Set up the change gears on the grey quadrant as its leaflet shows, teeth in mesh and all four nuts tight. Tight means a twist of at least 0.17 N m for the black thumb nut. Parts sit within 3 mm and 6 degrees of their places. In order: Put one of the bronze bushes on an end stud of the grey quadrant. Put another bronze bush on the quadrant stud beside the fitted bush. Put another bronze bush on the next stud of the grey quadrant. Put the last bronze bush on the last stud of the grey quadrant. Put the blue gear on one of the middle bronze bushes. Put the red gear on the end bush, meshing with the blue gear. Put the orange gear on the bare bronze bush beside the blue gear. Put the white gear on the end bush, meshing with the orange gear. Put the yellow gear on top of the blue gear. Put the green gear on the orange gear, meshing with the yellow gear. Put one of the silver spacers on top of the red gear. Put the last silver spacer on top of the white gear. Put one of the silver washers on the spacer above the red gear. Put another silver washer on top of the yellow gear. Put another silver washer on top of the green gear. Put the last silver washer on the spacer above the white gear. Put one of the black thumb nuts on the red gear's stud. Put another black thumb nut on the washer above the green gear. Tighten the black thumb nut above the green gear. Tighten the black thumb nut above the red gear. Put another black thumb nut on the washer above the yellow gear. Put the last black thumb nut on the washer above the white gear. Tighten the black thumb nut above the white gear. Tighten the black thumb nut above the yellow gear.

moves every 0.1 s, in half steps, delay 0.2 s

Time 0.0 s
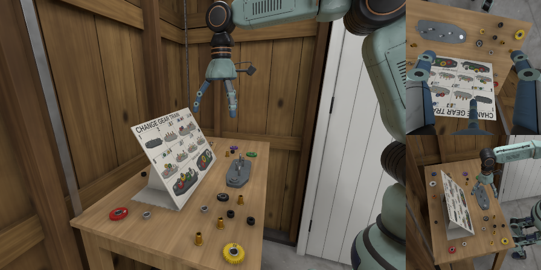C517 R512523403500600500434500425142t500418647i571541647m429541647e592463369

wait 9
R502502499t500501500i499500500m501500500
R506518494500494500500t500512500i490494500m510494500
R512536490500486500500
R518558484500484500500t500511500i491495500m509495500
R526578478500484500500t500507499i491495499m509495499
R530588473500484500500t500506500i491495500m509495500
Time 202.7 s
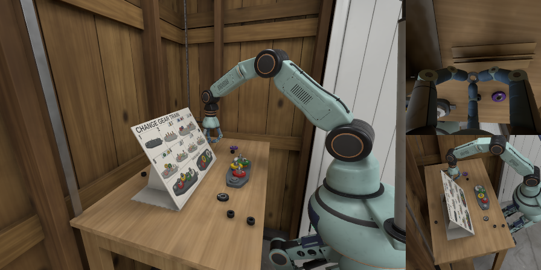C517 R509585501499600500572500570020t500480632i516509632m485508632e565486443

R551488436
R549488432499504498500t500508496i491494494m509495494
R548488431499506498500t500508495i490493493m510494493
R546490432499506498500
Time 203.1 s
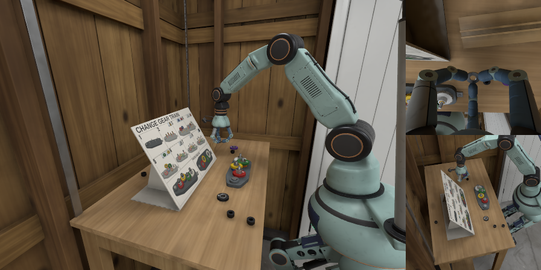C517 R523582488499600500575500567020t500481632i516509632m485508632e575472431

R545490430499506498500t500509494i489493492m511494492
R543488431500506500500
R541488435
R538490442499504498500m511494493
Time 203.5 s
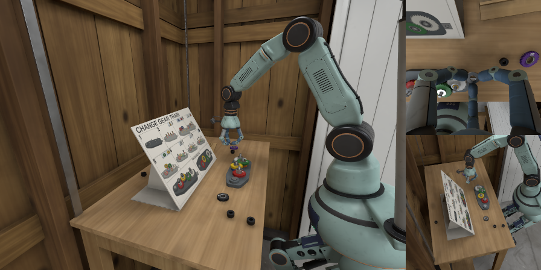C517 R532580475500600501577500563020t500481632i516509632m485508632e582466423

R530494454497506499500t500509495
R520496468497506499500
R511498483i490492493
hold
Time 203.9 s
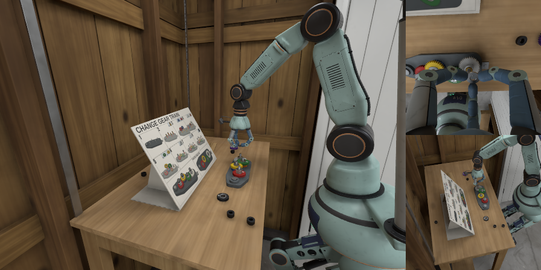C517 R540577461499600501580500560020t500481632i516509632m485508632e591461413

hold
Rt500508494i490493493m509494493
hold
Rt500508495i491493493m509494494
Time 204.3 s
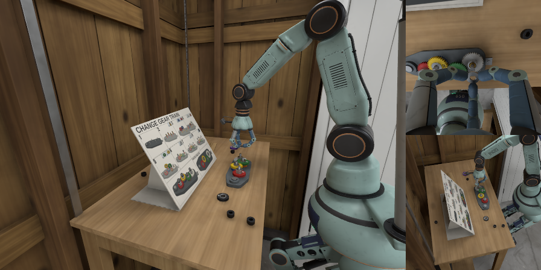C517 R541577460500600500580500560020t500481632i516509632m486508632e592461413

hold
hold
R502508499
R501518497
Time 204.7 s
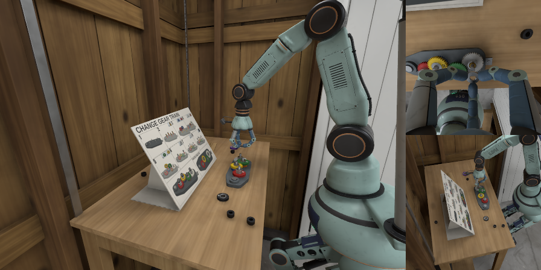C517 R541577460500600500580500560020t500480632i516509632m485507632e592461413

R501526497
R502528499
R500524500
R500518500
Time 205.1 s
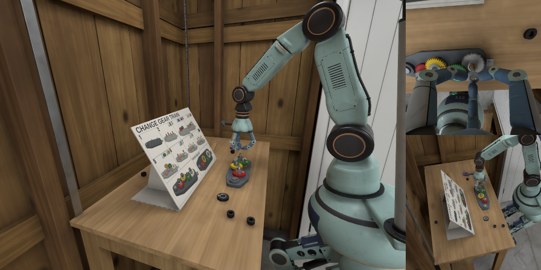C517 R541581460500600500580500560020t500480632i516509632m486507632e590461414

R500512500
R500510500
R500512500
R500512500
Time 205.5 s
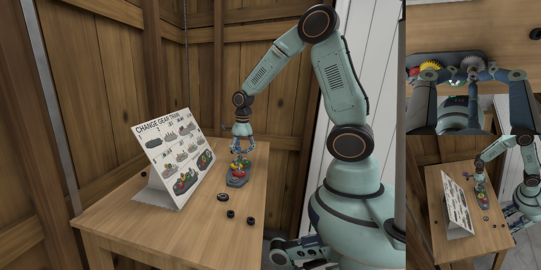C517 R541585460500600500580500560020t500480632i516509632m486507632e588462416

R500512500
R500514500
R500514500
R500512500
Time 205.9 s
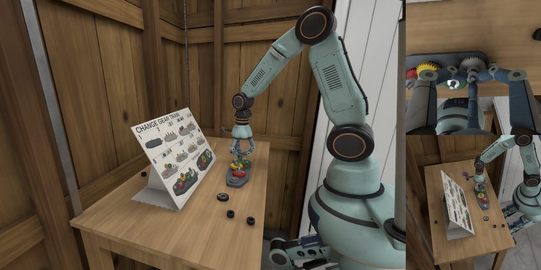C517 R541587460500600500580500560020t500480632i516509632m485507632e586463417

hold
R500502500
hold
hold
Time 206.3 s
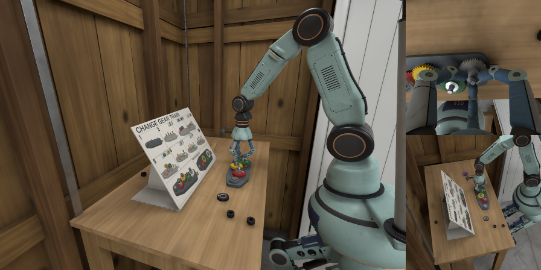C517 R541590460500600500580500560020t500480632i516509632m485507632e585464418

Ri492493494m508494495
Rt500504497i496497497m504497497
Rt500499500i501500500m499500500
R500500500t500497500i502501500m498501500
Rt500495500i504502500m496502500
Rt500497500m495503500
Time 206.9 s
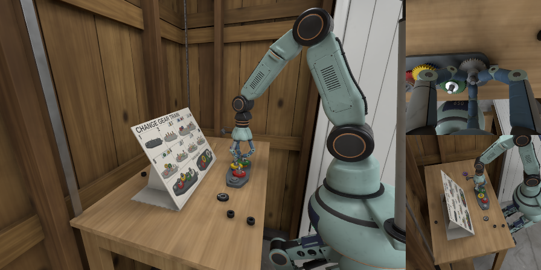C517 R541590460500600500580500560021t500480632i516509632m485507632e585464418

Ri503502500m496503500
hold
Ri501501501
hold
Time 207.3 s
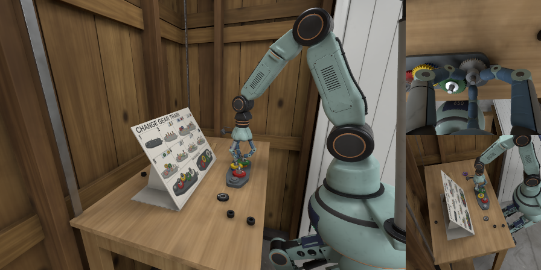C517 R541590460500600500580500560030t500476632i520511632m480511632e585464418

R500496500
R500486500
R500472500
R498462516500494500500
R497456540500482500500
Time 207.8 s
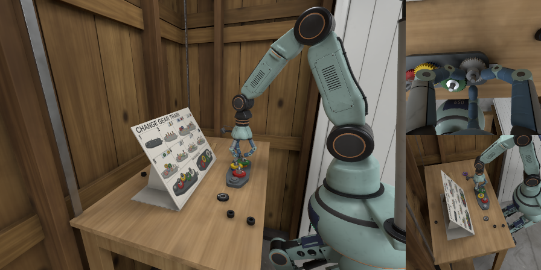C517 R541586460500600500580500560031t500477632i521511633m480511632e587463417

R495466565500474500500
R492486584502474499500
R491500592502474499500
R492508594500474500500
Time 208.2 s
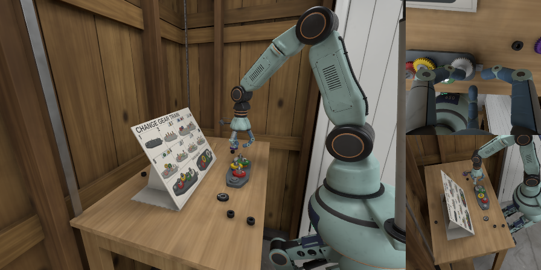C517 R540580472500600500570500572031t500477632i521511633m480511632e586464420

R492516591500472500500
R492522584502472499500
R494526564503474501500
R496528538503474501500
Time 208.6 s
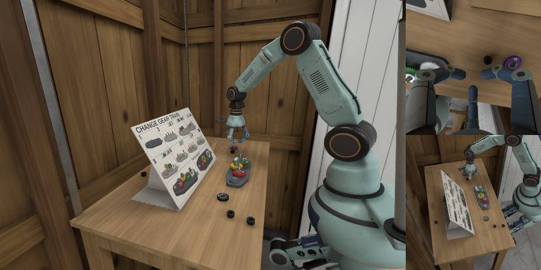C517 R539582489500600499556501583031t500477632i521511633m480511632e581469430

R499520517503480501500
R499510506
hold
R500500500500500500500
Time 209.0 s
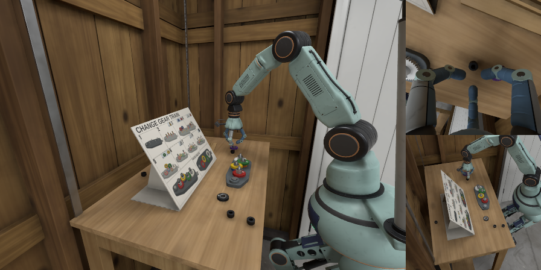C517 R538587497500600500542500591031t500477632i521511633m480511632e578474437

hold
hold
R499502498
R500518500
R501536502
